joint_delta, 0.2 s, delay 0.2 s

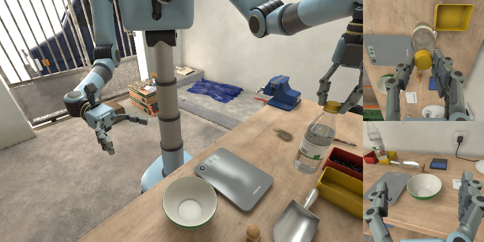R joints 20 -3 64 81 -58 88, 592 -14 221, 49 86 -14, 87 -50 0, 104. L joints 49 26 58 17 -108 -59, 574 481 296, 1 1 -100, 70 72 2, 30. Torso joints 704. Camera 970 151 520, -83 -6 -56, -5 100 -4

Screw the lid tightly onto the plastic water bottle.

R498500503500500501500 L394621607636481618487
